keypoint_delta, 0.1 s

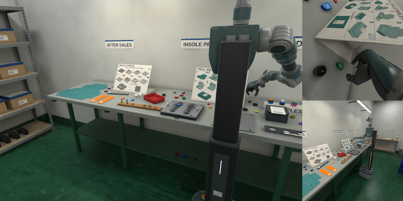R 806 534 1452, 24 93 29, -78 1 63, 21, tips 16 21 124, 15 72 125, 7 43 74, -10 40 66, -21 39 60. Base. Camera 603, -2 35 93, 100 4 0

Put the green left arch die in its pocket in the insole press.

R497510499501500500492500503t500500500i500500500m500500500r500500500l500500500 B500500500
